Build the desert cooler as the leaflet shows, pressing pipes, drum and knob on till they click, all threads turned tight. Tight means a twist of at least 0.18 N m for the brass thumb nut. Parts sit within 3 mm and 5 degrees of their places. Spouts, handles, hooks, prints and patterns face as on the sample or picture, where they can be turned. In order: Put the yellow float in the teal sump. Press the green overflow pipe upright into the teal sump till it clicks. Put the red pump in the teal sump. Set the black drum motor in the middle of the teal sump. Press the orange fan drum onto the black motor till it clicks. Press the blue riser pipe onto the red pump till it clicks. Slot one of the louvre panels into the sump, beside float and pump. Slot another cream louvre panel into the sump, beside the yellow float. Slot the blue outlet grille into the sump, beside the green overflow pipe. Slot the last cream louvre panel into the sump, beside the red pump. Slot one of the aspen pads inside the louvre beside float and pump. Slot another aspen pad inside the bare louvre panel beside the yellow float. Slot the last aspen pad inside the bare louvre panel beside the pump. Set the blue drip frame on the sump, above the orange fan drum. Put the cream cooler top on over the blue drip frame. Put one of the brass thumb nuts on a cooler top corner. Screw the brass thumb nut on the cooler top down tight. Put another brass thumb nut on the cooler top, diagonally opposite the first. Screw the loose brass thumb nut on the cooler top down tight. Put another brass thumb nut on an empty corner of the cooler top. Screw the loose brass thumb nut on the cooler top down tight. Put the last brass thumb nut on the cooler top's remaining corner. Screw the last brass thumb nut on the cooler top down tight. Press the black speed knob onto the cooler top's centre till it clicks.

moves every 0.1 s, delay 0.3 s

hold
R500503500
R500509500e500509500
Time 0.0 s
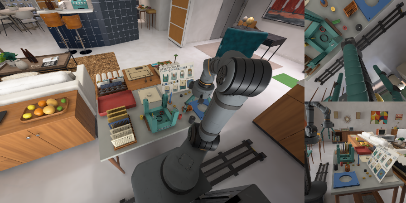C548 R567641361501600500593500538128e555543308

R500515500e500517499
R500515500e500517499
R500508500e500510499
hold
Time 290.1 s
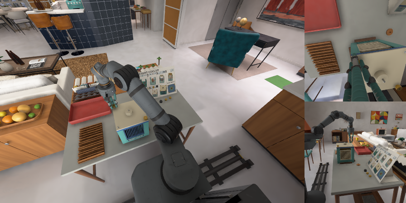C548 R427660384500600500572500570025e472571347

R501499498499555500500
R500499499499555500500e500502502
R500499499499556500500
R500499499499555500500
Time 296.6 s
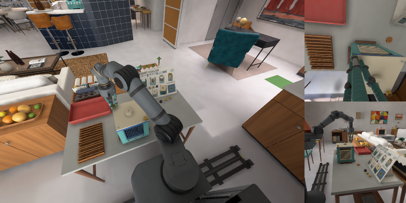C548 R427660384500600500556500583025e472571347

R500500499499555500500
R500500499499555500500
R500500499499555500500e500503502
R500499500499555500500
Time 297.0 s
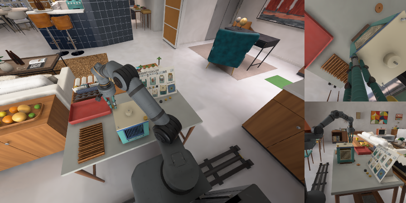C548 R427660384500600501599500515025e471570347

R501499500499555500500
R501499500499555500500
R501499500499555500500
R501499500499556500500
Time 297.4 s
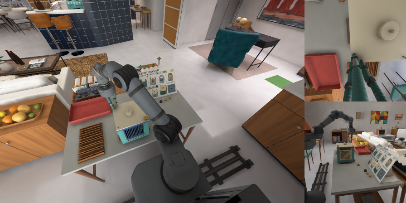C548 R427660383500600501578500437025e471571347

R501499500499555500500
R501499500499555500500
R501499499499555500500
R501499499499555500500
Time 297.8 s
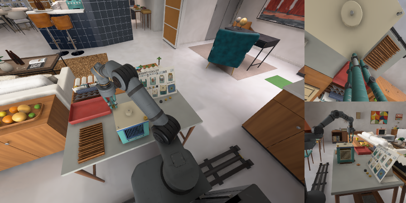C548 R427660383500600500505500400025e470570347

R501499499499551500500
R501499499499532499500
hold
hold
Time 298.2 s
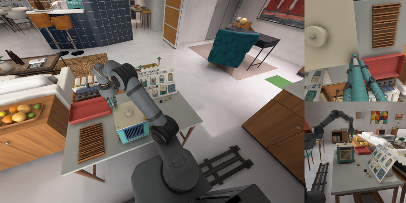C548 R427660383499600500431500427025e470569346

hold
R501499499500477500511
R501499499500454500500
R501500500500445500500
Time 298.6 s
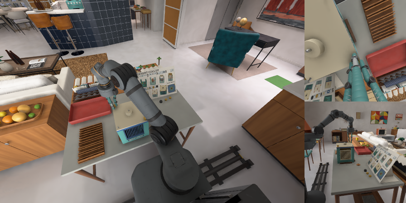C548 R427660383500600500424500435025e469569346

R500501500500445500500
R500500500500445500500e503504502
R500500500500445500500
R501500500500445500500
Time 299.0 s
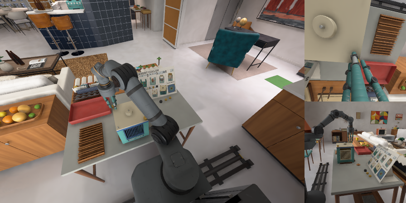C548 R427660383500600500490500401036e470569346

R500500500500445501500
R499500500500445501500
R500500500500445500500
R500500500500445500500
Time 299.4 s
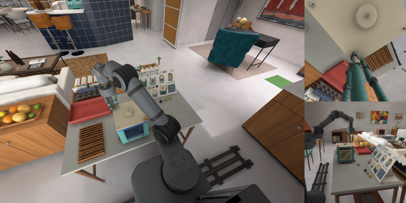C548 R427660383500600500567500426036e471570347

R500500500500444501500
R500500500500444501500
R501500500500445500500
R500500500500445500500
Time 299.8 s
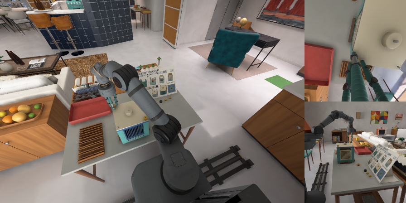C548 R427660383500600500600500500036e471571347

R499500500500445501500
R500500500500445501500
R501500500501445500500
R500500500501445500500
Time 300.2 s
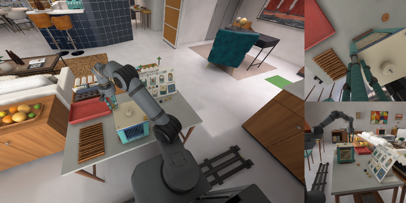C548 R427660383500600500567500574036e471571348

R500500500500445500500
R500500500500445500500
R500500500500445500500
R500500500500446500500
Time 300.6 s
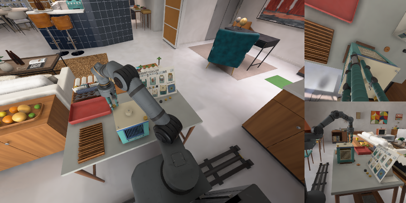C548 R427660383500600500490500599036e471571347

R500500500500445500500e502504501
R500500500500445501500
R500500500500445501500
R500500500500445500500
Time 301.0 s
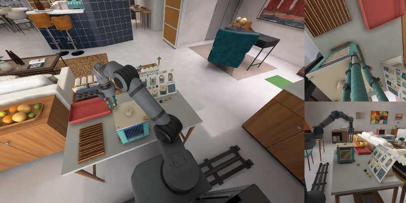C548 R427660383500600500419500559036e472572348

R499500500501449500500
R499500500501468500500
R501500500500489500500
hold
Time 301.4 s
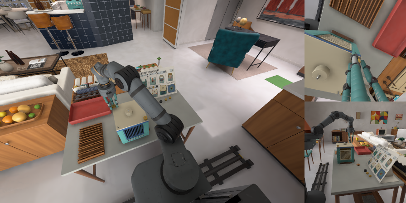C548 R427660383500600500402500482036e472572348

hold
R500500500500523500464
R500500500500546500500
R500500500500554500500
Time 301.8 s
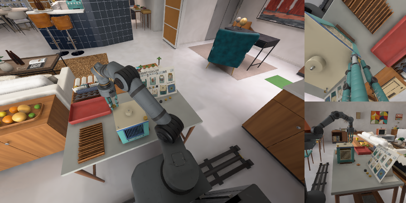C548 R427660383500600500404500472036e472572348

R500500500499554500500
R501500499499553500500
R501500498499553499500e500503501
R501500498499554499500
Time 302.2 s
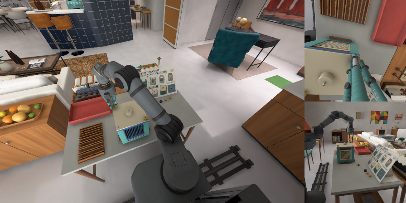C548 R427660384500600500411500545026e472572348

R501500498499554500500
R501500498499554500500
R500500499499554500500
R500500499499554500500
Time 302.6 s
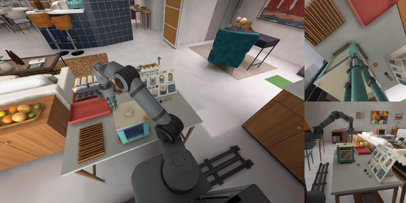C548 R427660384500600501471499596025e472572347

R500500499499553500500
R500499499499554500500
R500499499499554500500
R500499499499554500500
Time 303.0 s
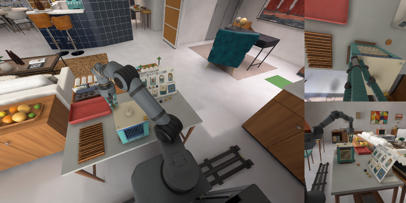C548 R427660384500600501549499587025e471571347

R500499499499554500500
R500499499499554500500e501503502
R500499500499553500500
R500499500499553500500
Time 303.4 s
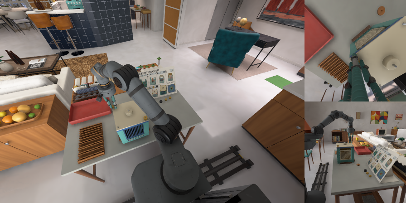C548 R427660383500600501597500523025e471570347

R500499500499554500500
R501499500499555500500
R501499500500555500500
R501499500500555500500
